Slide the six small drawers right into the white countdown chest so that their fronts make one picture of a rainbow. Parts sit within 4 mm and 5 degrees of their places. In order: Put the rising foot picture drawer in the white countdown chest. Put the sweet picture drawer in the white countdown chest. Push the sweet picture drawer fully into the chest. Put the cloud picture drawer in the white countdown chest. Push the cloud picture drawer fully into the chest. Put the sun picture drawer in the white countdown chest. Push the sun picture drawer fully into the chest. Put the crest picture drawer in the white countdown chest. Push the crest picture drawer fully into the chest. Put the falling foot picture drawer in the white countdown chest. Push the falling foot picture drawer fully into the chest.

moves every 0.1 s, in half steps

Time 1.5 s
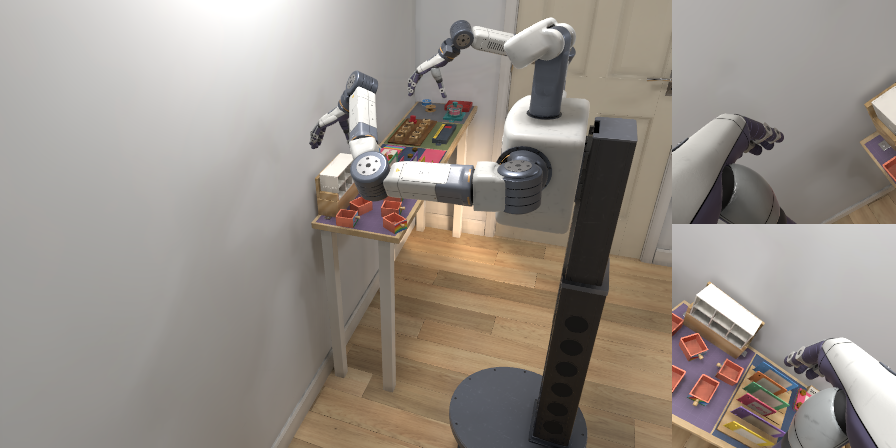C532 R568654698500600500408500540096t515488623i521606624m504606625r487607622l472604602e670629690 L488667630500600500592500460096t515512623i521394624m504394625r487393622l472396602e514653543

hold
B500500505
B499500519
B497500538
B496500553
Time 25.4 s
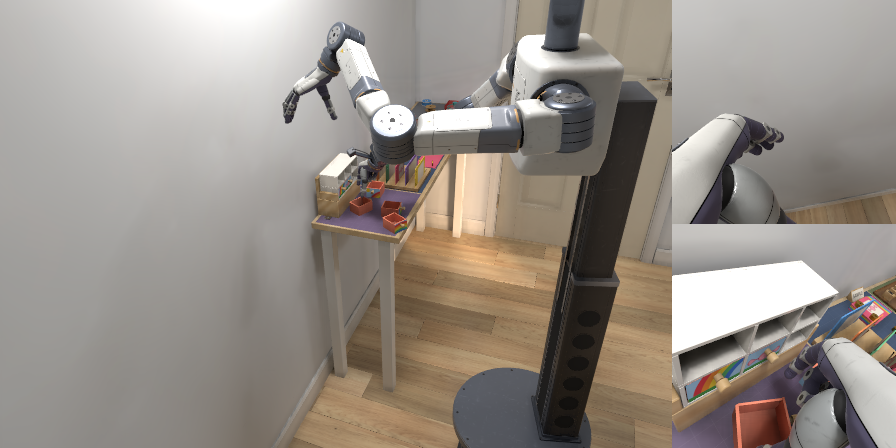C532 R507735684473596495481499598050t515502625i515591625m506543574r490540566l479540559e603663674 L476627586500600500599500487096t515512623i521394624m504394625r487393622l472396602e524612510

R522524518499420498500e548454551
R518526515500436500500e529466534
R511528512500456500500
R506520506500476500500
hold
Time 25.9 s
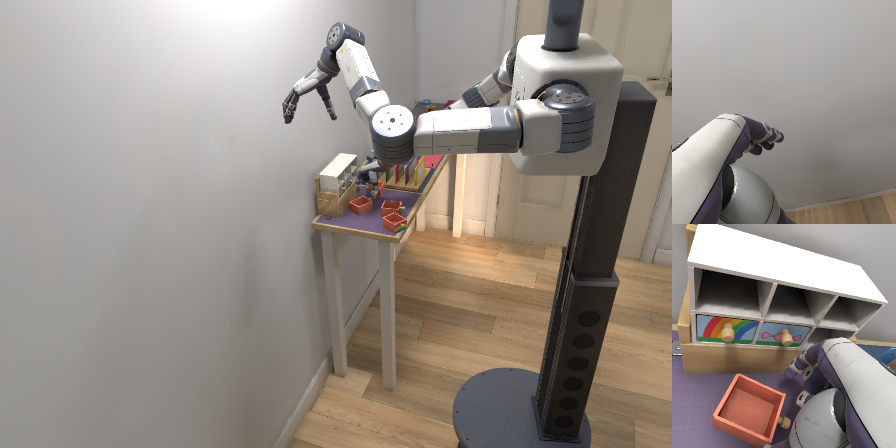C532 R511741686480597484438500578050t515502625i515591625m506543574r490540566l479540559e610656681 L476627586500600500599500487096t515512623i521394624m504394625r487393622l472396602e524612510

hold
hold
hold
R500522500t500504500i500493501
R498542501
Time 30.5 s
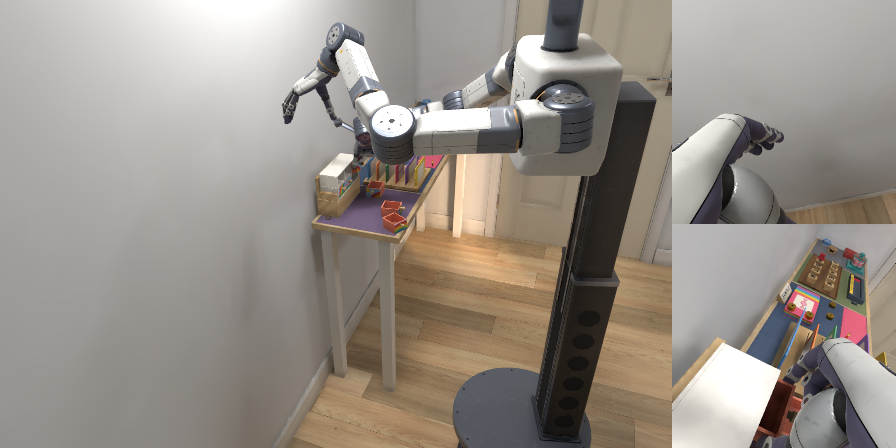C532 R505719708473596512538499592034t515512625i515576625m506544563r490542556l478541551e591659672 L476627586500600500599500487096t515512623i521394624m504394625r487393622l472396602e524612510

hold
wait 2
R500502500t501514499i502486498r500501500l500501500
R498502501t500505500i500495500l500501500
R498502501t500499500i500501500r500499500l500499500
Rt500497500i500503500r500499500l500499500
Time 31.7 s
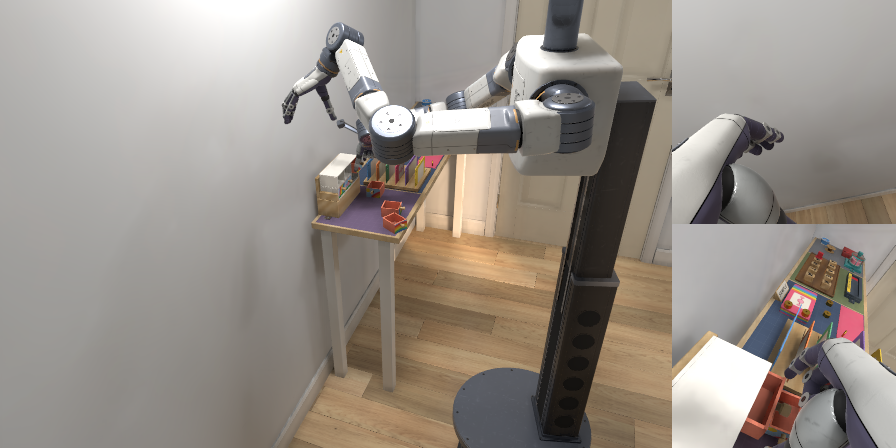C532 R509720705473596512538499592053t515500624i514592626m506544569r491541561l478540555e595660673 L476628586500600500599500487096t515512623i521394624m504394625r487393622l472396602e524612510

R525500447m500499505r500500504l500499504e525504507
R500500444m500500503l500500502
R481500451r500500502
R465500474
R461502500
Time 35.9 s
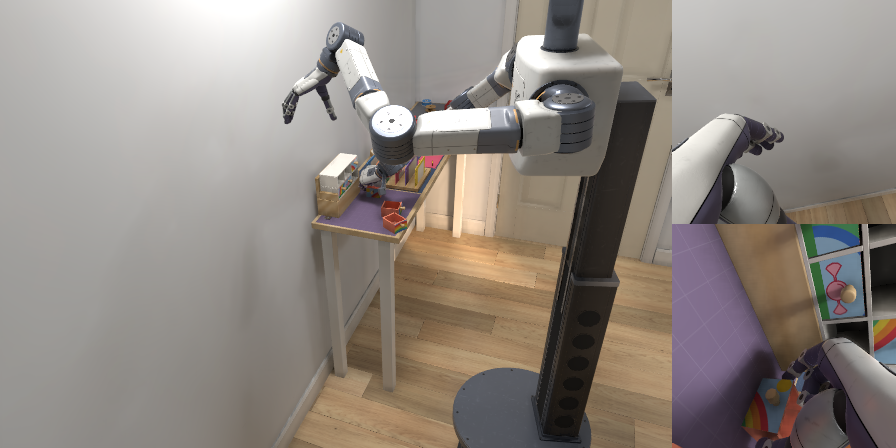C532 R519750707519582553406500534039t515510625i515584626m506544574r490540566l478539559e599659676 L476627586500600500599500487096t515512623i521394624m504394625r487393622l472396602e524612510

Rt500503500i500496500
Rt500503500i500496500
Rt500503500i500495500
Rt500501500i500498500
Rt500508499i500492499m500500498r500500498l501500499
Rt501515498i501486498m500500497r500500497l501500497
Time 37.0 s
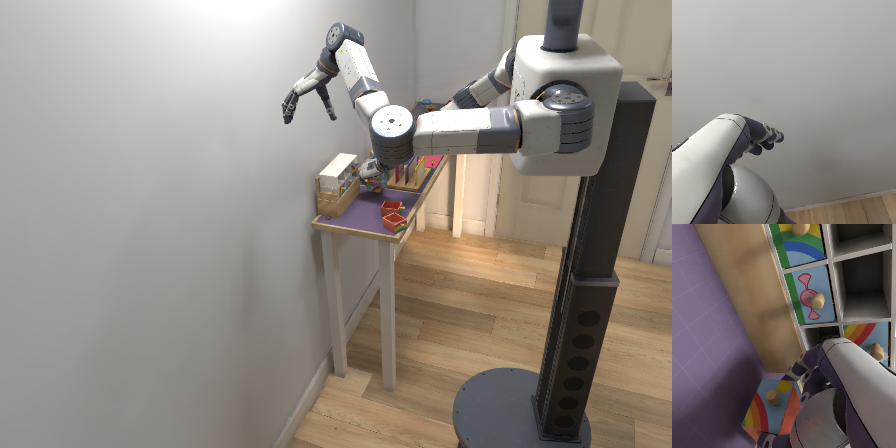C532 R519743707518582554405500532032t515514625i515578625m506544568r490540561l479540555e602655679 L476627586500600500599500487096t515512623i521394624m504394625r487393622l472396602e524612510

R514434453502448499500
R514450439502434499500t501518497m500500497r500501497l500501498
R510466432503428501500e543444535
R503470434503426501500m500500497l500501498
R498472436501424502500m500501498r500501499
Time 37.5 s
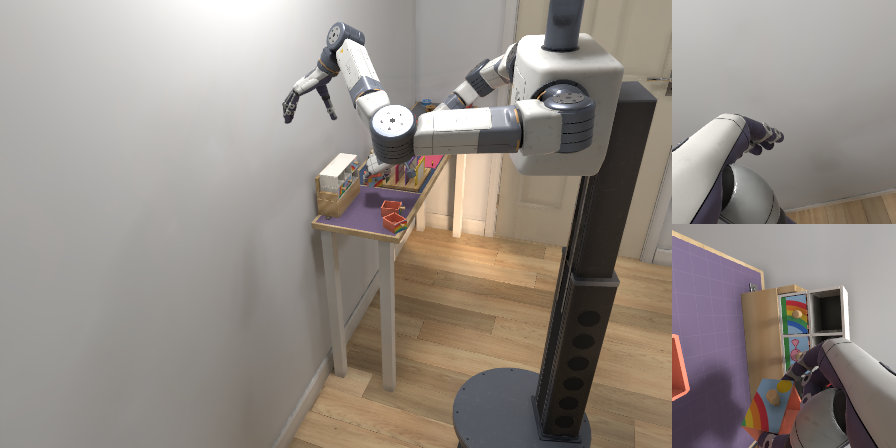C532 R520730693487581558402499479032t515514624i515578625m506544564r490541557l478541552e613642690 L476627586500600500599500487096t515512623i521394624m504394625r487393622l472396602e524612510

R493472439500422500500
R490472441500424500500
R483470443501424502500r499501499
R474470446501428502500
R462470453501434502500
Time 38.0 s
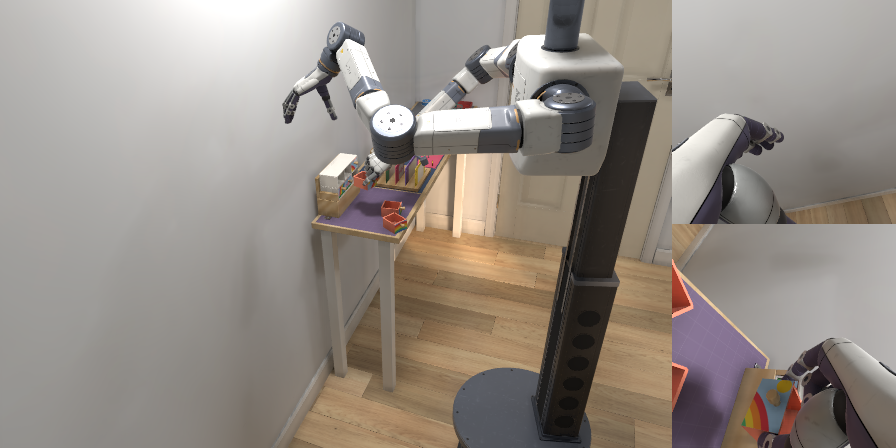C532 R515722676452580537438500421033t515514624i515578625m506545563r490542556l478542551e613632693 L476627586500600500599500487096t515512623i521394624m504394625r487393622l472396602e524612510

R453472467501444502500e440464500
R452480484500460500500
R462492499500476500500
R477496504
R492498502
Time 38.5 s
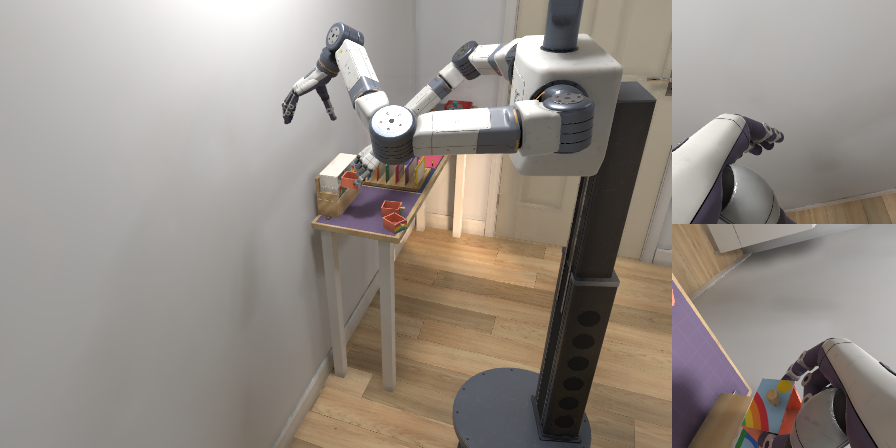C532 R506719673444579524460500408033t515514624i515578625m506545563r489542556l478542551e602627692 L476627586500600500599500487096t515512623i521394624m504394625r487393622l472396602e524612510

hold
hold
R495502503498500497500
R490506506
R484504509498502497500
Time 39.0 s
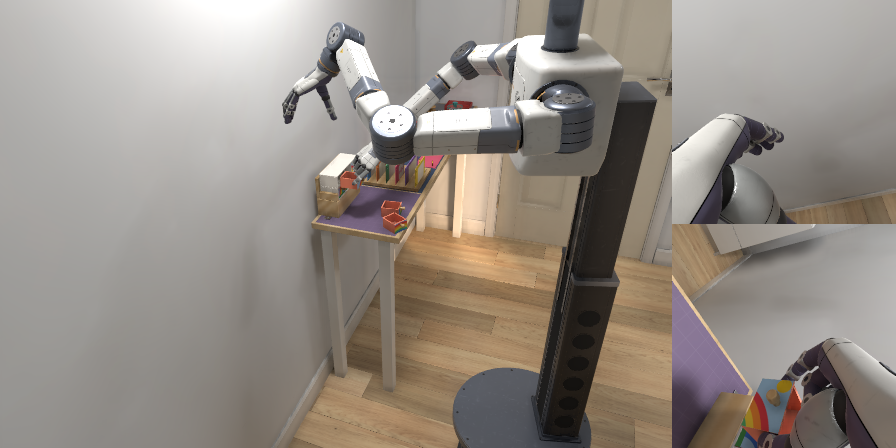C532 R504719673445580523460499408033t515514624i515578625m506545563r489542556l478542551e601627692 L476627586500600500599500487096t515512623i521394624m504394625r487393622l472396602e524612510

R480504509
R474500510
R470500512
R467500514
R463500516
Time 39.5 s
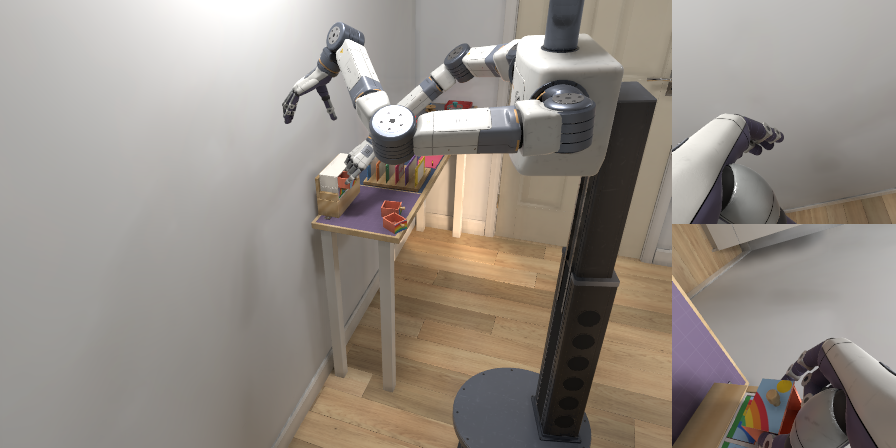C532 R498720676446581524459499409033t515514624i515578625m506545563r489542556l478542551e595628690 L476627586500600500599500487096t515512623i521394624m504394625r487393622l472396602e524612510

R467502514
R475502512
R485500506
hold
hold
hold
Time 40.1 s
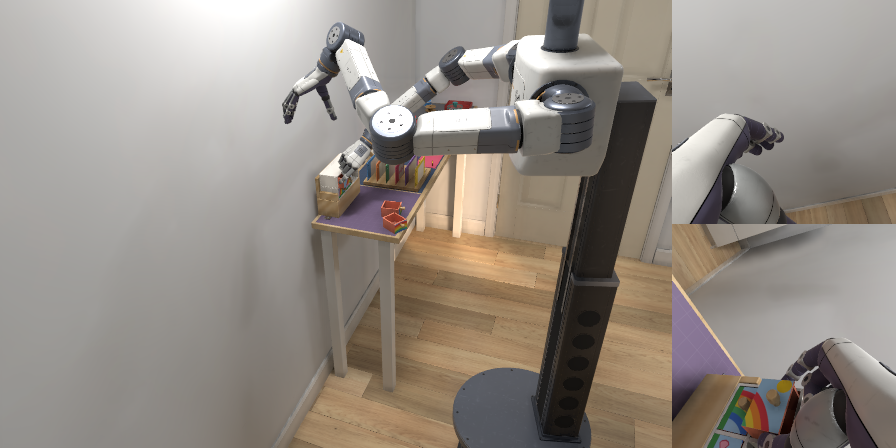C532 R493720678446581524459499409033t515514624i515578625m506545563r489542556l478542551e591630688 L476627586500600500599500487096t515512623i521394624m504394625r487393622l472396602e524612510

R500502500t500509499i501491499
Rt499500500i500499500
R498502501t500498500i500502500
Rt501496500i500504500
R502502499t501491500i500510500m500499503r500499502l500499501
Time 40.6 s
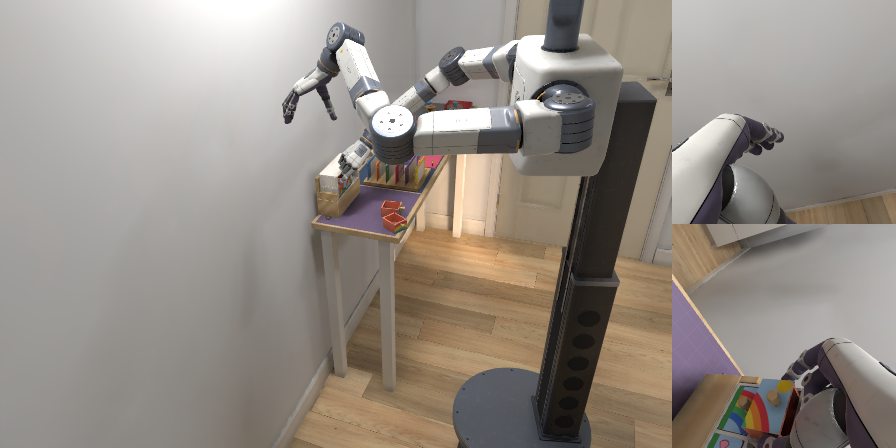C532 R493720679446581524459499409037t515511624i515581625m506545563r489542556l478542551e590630688 L476627586500600500599500487096t515512623i521394624m504394625r487393622l472396602e524612510

R508502498501500502500t501490500i500511500m500499506r501497503l500500503
R527502491503500510500t500493500i500507500m500500506r500499506l500499503
R548502487507500517500t500498500m500500506r500499504l501498506
R562502499510500522500m500500505r500500503
R559500519510500522500m500499504r500500502l500500503
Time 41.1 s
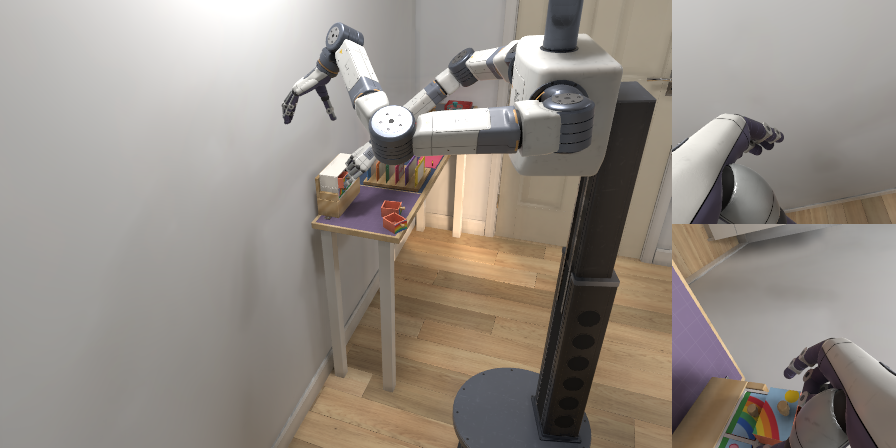C532 R499720677440576526459499409051t515502624i515591626m506544571r490540562l478539556e602633691 L476628586500600500599500487096t515512623i521394624m504394625r487393622l472396602e524612510

R543500540506500515500r500500502l500500502
R521500545m500500501r500500502
R492500539r500500502
R472502528r500500502l501500501
R465500515
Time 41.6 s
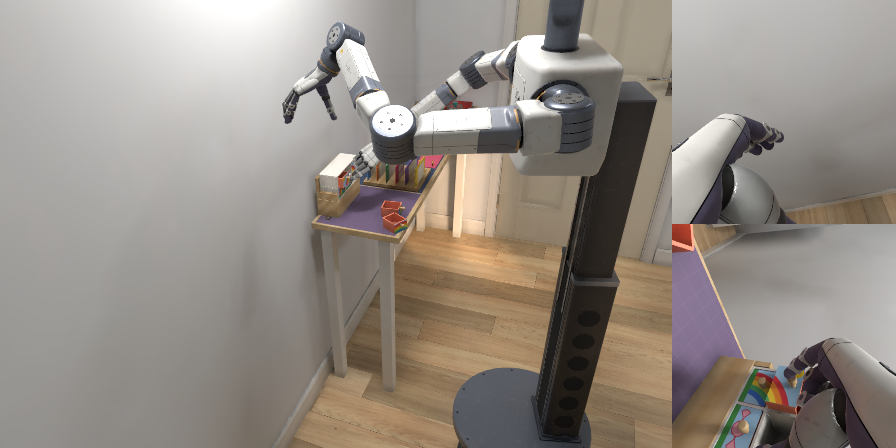C532 R504720686434569529460499408050t515503624i515591626m506544574r490540565l478539559e608635691 L476627586500600500599500487096t515512623i521394624m504394625r487393622l472396602e524612510

R472498511
R483498507
hold
hold
Ri499499500
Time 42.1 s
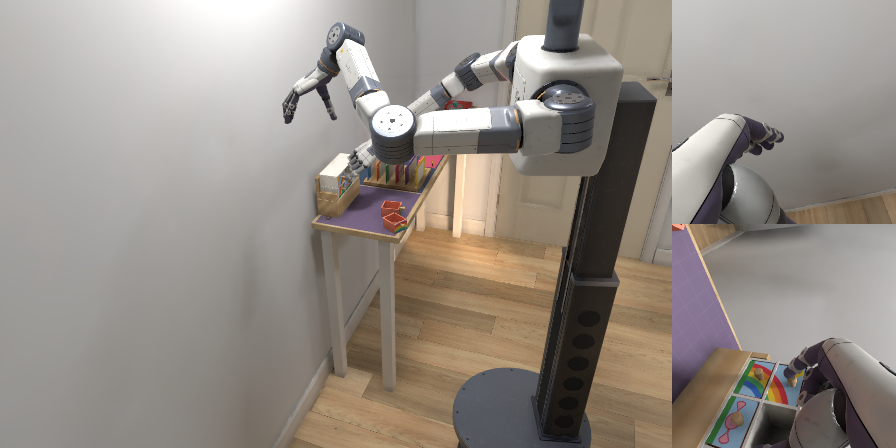C532 R500720688434569529460499409050t515503624i516592626m506544574r490540566l479539560e604636690 L476627586500600500599500487096t515512623i521394624m504394625r487393622l472396602e524612510

hold
R508502493500504500500
R527504482496512498500
R538508469491526496500
R538510462483544494500
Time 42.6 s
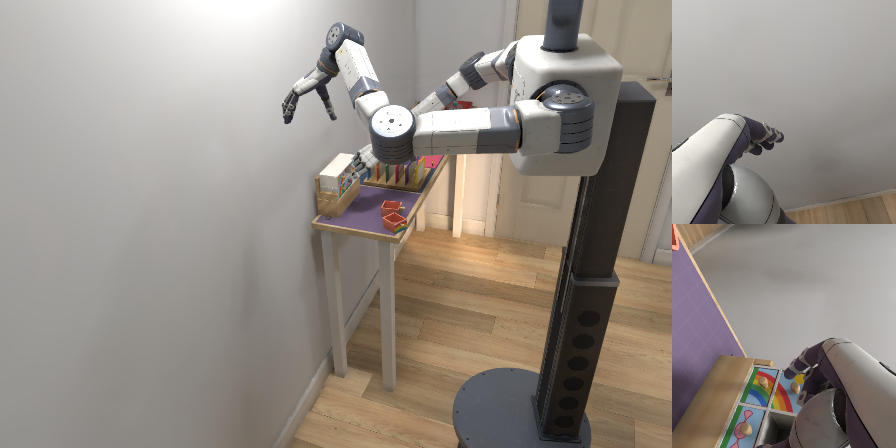C532 R505721684439572533449496414050t515503624i515591626m506544574r490540566l479539560e608636691 L476627586500600500599500487096t515512623i521394624m504394625r487393622l472396602e524612510

R533512458477556492500
R529512463475560493500
R524512466476562498500
R522512469475566500500e556586457
R522510474476568502500e547588445
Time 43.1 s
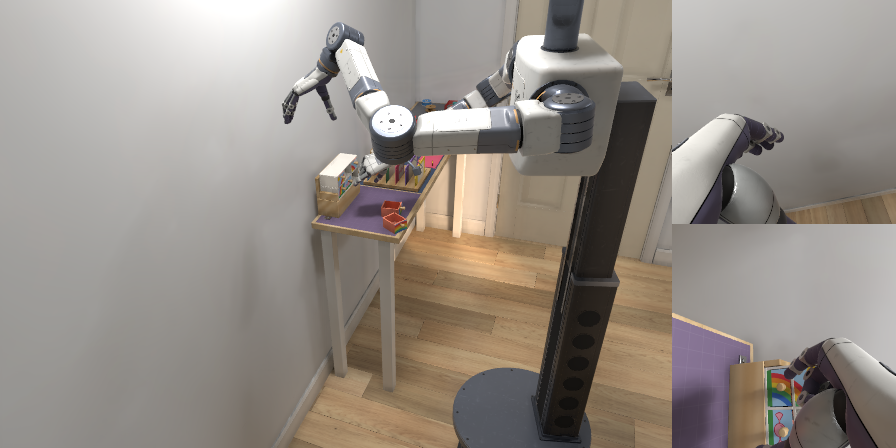C532 R512724675462582543413484454050t515503624i515591626m506544574r490540566l479539560e622651686 L476627586500600500599500487096t515512623i521394624m504394625r487393622l472396602e524612510

R519508473476570507500e540592433
R519510473477572508500
R517510474478574510500
R517510474479574512500
R517510474482576513500
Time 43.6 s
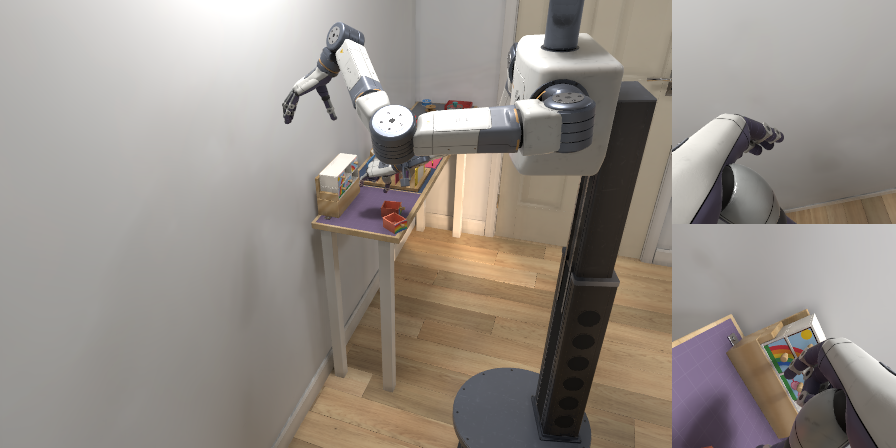C532 R518727669482589542405473517050t515503624i515591626m506544574r490540566l479539560e630673666 L476627586500600500599500487096t515512623i521394624m504394625r487393622l472396602e524612510

R517510474482578513500e486578386
R516510472482578513500e472566387
R515510473483578514500e462554388
R515510473484580516500e455544390
R514510471486580515500e447528408
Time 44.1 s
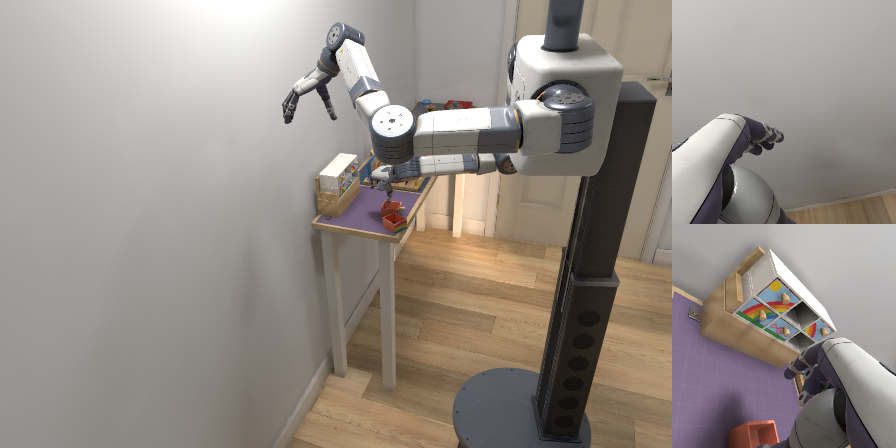C532 R524730663498594534442471576050t515503624i515591626m506544574r490540566l479539560e624689639 L476627586500600500599500487096t515512623i521394624m504394625r487393622l472396602e524612510

R514510471484580516500e442514439
R514508471485578518500e440502472
R516508475486578520500e445502469
R517510474487578521500e452504449
R520510470486576524500
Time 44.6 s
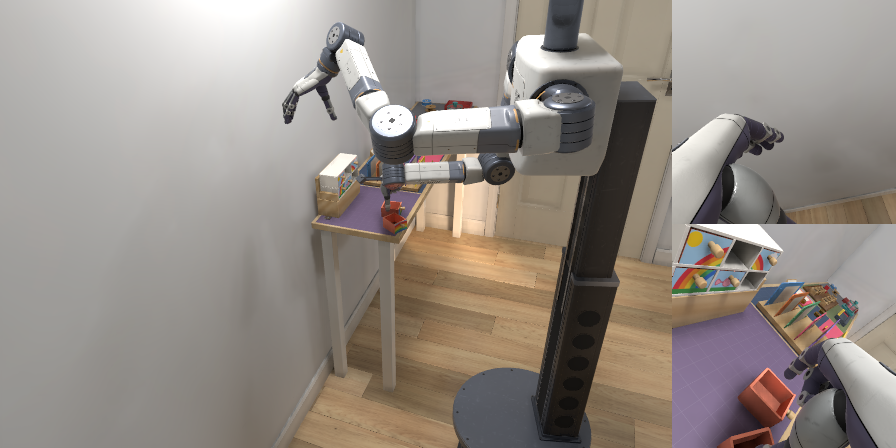C532 R529733657500598522501478598050t515503624i515591626m506544574r490540566l479539560e612691626 L476627586500600500599500487096t515512623i521394624m504394625r487393622l472396602e524612510

R523510468489574525500
R527512466492576526500
R527516466493574527500e478498446
R530522464495572528500e490498474
R530526467499564526500e498500497
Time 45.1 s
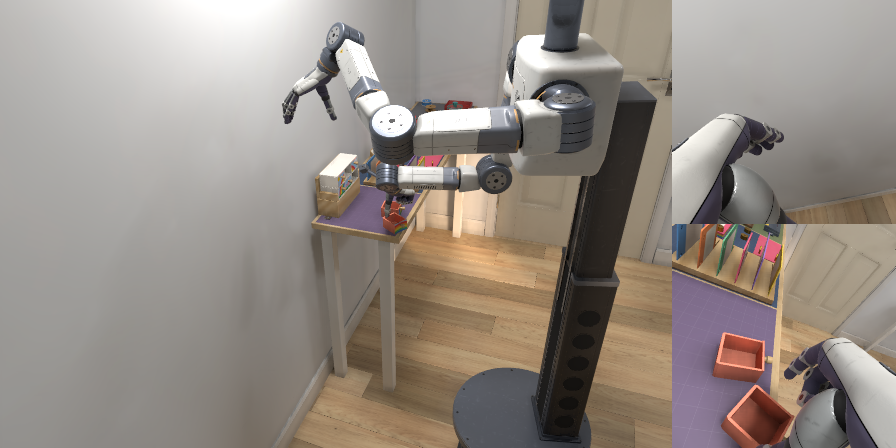C532 R536737647488598518567495574050t515503624i515591626m506544574r490540566l479539560e607691612 L476627586500600500599500487096t515512623i521394624m504394625r487393622l472396602e524612510

R524530473501550518500e502500503
R515526482501532511500e500500504
R507516492501516506500
hold
hold
hold
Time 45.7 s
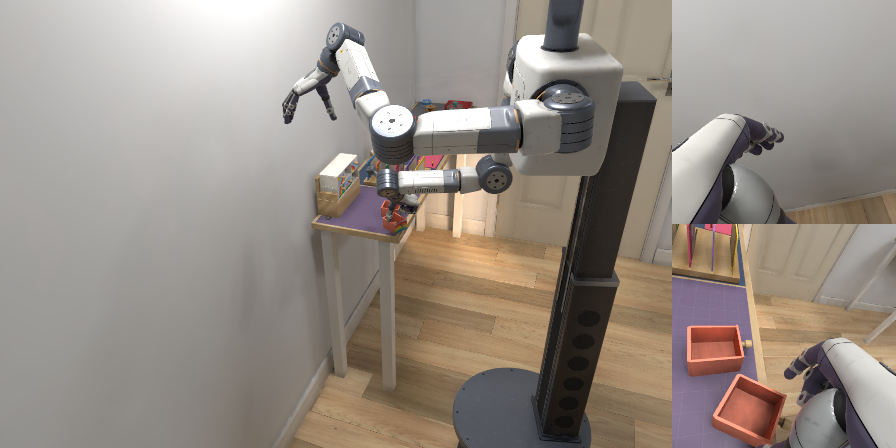C532 R538741644484596522581500559050t515503624i515591626m506544574r490540566l479539560e607691612 L476627586500600500599500487096t515512623i521394624m504394625r487393622l472396602e524612510

R500520500t500505500i501496500
R500538500497498499500
R500542500i500496500
R498528501t500504500i500495500
R500514500t500504500
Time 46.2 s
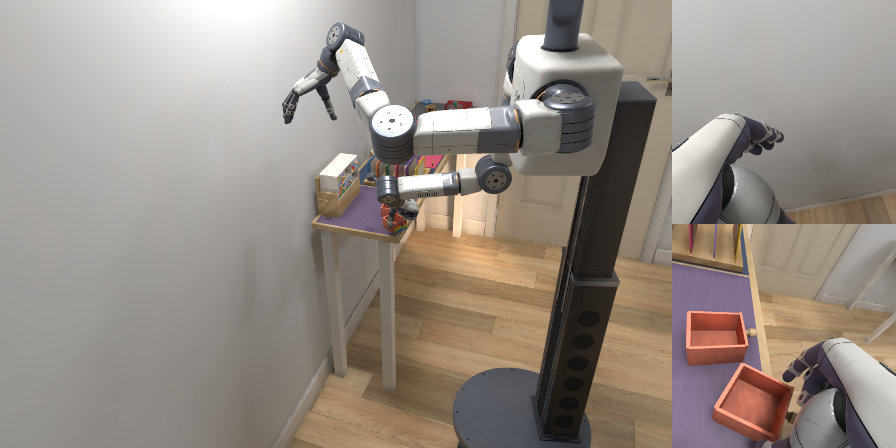C532 R538748644485597520580500560042t515508624i515585626m506544574r490540566l479539560e606691612 L476627586500600500599500487096t515512623i521394624m504394625r487393622l472396602e524612510

R500506500t500504500i500496500
Rt500504500i500495500
Rt500504500i500495500
Ri500495500
Rl500500499
Rt501510499i501490499m500500498r500501498l500500498
Rt501517498i502484498m500500497r500500497l500500497
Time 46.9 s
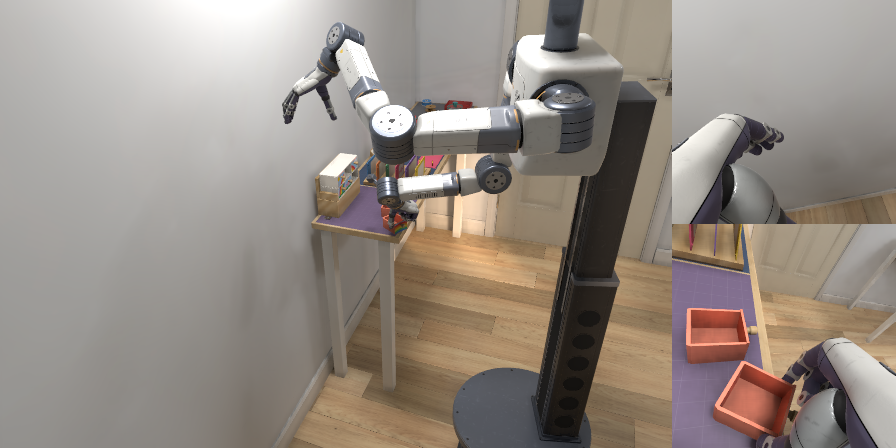C532 R538749644485597520580500560034t515513624i515579626m506544573r490541565l479539559e606691612 L476627586500600500599500487096t515512623i521394624m504394625r487393622l472396602e524612510

Rt501517498m500500497r500500497l501500497
R498496501t500519498i501481497m500500497r500500497
R498472508500498500500t501518497m500500497r500500497l501501498
R495446519500494500500t501518497m500500497r500500497l500500498
R485432550501486502500m500500497r500500497l500500498
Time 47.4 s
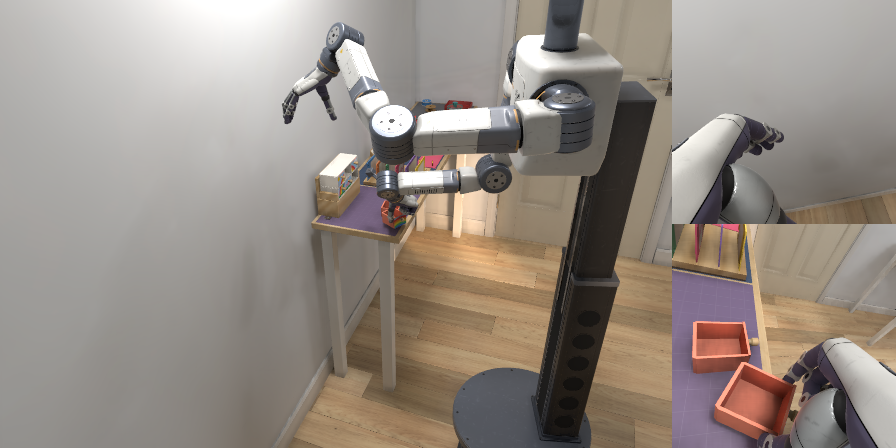C532 R537742646484597520579500562032t515514624i515578626m506544568r490540560l479540555e607691613 L476627586500600500599500487096t515512623i521394624m504394625r487393622l472396602e524612510

R474432579503476501500m500500497l500500498e501496566
R462436598503468501500m500500497r500501497l500501498
R452442601502464503500
R444446599502462503500m500501498l500501498
R442450596502462503500
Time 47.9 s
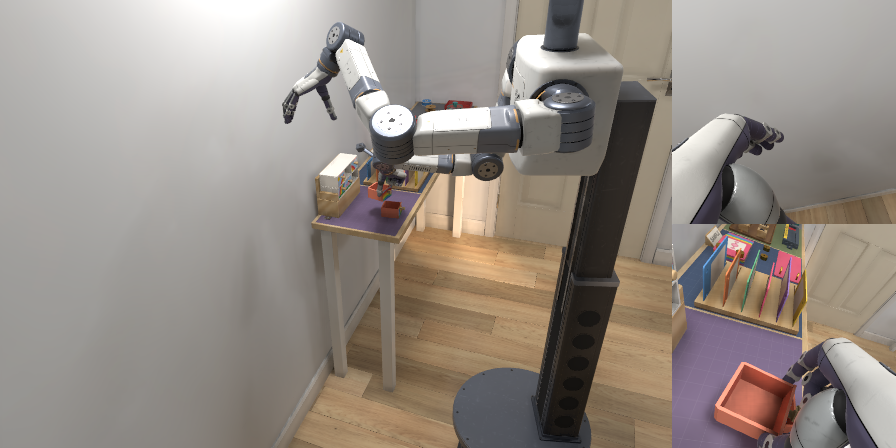C532 R526727670477596516558500581033t515514624i515578626m506544564r490541557l478541552e605689630 L476627586500600500599500487096t515512623i521394624m504394625r487393622l472396602e524612510

R435450592502464503500m500501498r500501499l500501499
R435456588502468503500e470470568
R439466574501476502500
R452478553501486502500r499502499
R472488528501494502500
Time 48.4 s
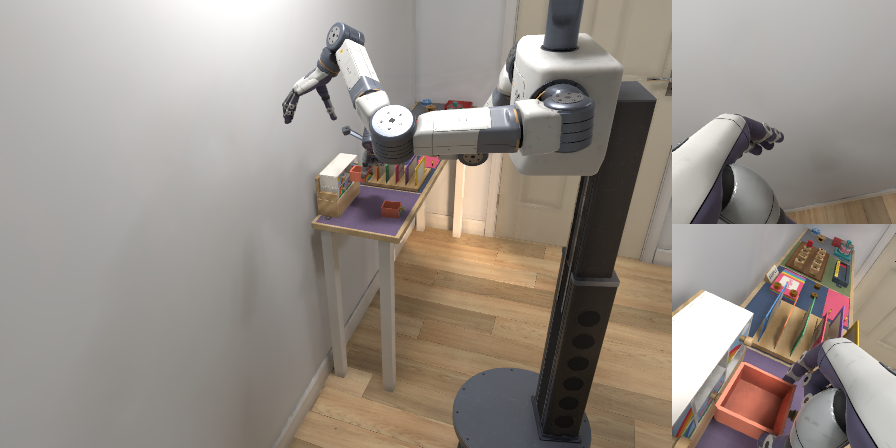C532 R512719688473596511540500592033t515514624i515578626m506545562r490543556l478542551e598682644 L476627587500600500599500487096t515512623i521394624m504394625r487393622l472396602e524612510

hold
hold
hold
hold
R494502501499498498500
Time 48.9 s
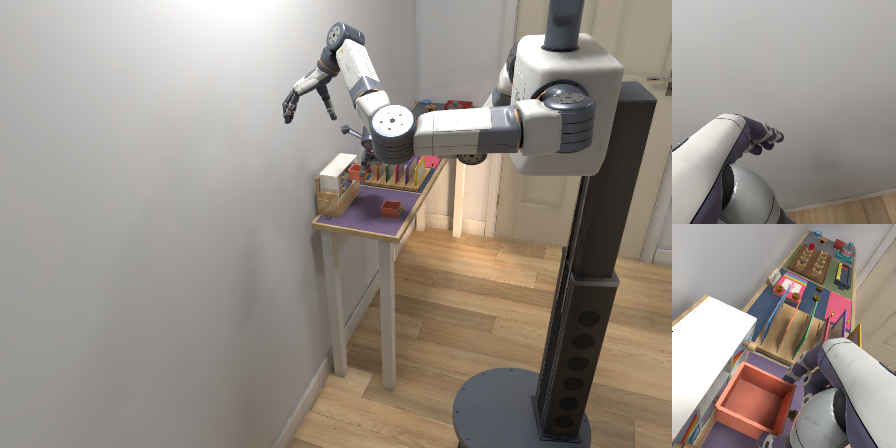C532 R512718688472595512540500592033t515514624i515578626m506545562r490543556l478542551e597682645 L476627586500600500599500487096t515512623i521394624m504394625r487393622l472396602e524612510

R487502501
R483500503501500497500
R481500506
R475500509
R470500512
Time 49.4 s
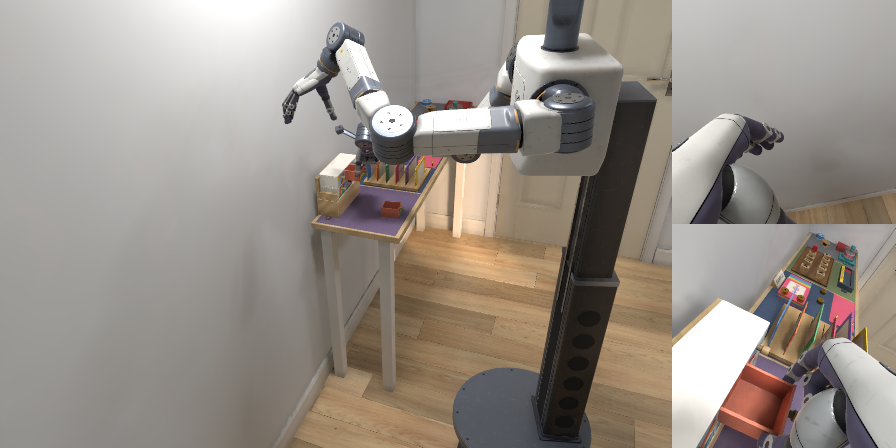C532 R507719690474596512539499592033t515514624i515578626m506545562r490543556l478542551e592680645 L476627586500600500599500487096t515512623i521394624m504394625r487393622l472396602e524612510

R465500515
R463500516
R467500514
R474500510
R487500505
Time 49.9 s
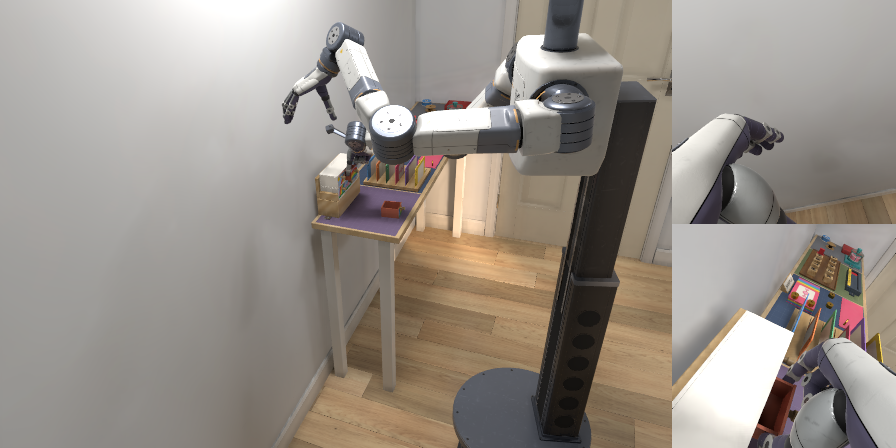C532 R499719693474596512539499592033t515514624i515578626m506545562r490543556l478542551e583675645 L476627586500600500599500487096t515512623i521394624m504394625r487393622l472396602e524612510

R497500502
hold
hold
hold
R498500501t500509499i501491499
R497502502t499500500i500499500
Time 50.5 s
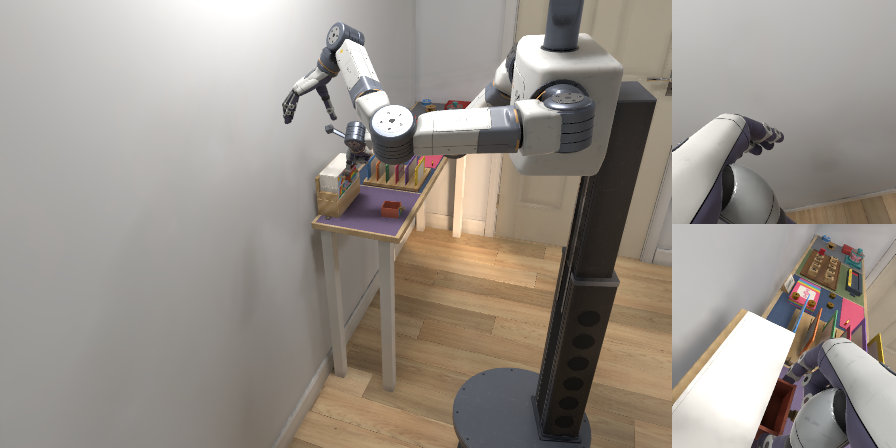C532 R499719693474596512539499592034t515513624i515578626m506545562r490543556l478542551e583675645 L476627586500600500599500487096t515512623i521394624m504394625r487393622l472396602e524612510

Rt500498500i500502500
Rt500496500i500504500
R502502499t500491500i500510500m500499503r500499502l500499501
R507502496t500490500i500512500m500499507r501496504l500500503
R524504486t500494500i500507500m500498507r500499505l500499503
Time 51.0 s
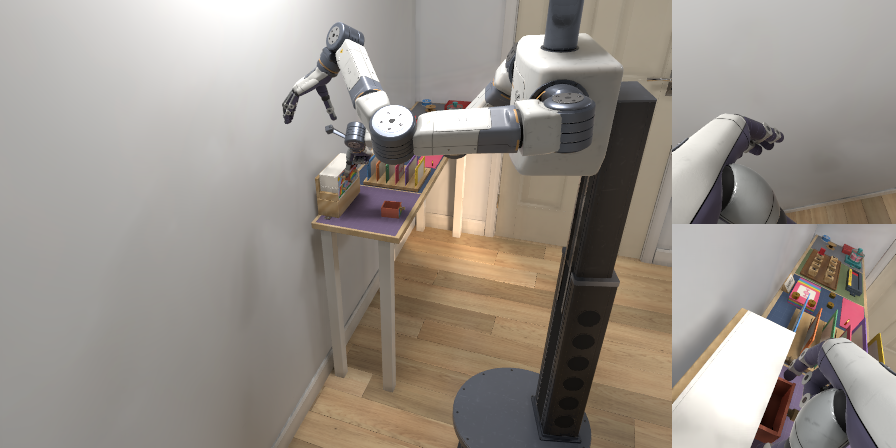C532 R499719693474596512539499592049t514503624i514591626m506544567r490541559l478541553e583675645 L476627586500600500599500487096t515512623i521394624m504394625r487393622l472396602e524612510

R541504474m500499507r500499503l501498506
R539504459m500500505r500501504
R526500448l500500503e529520486
R501500446r500501503l500500502
R482502453m500500501r500500502
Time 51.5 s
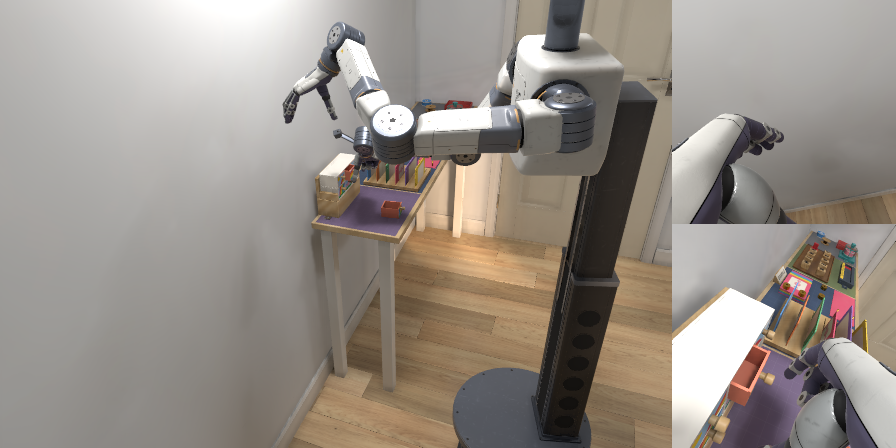C532 R505719682474596512539499592050t514502624i514591626m506543573r490542564l478539559e591680642 L476627586500600500599500487096t515512623i521394624m504394625r487393622l472396602e524612510

R466502476
R462500501r500499501l501500501
R462498515r500499501
R471500514
R483500507
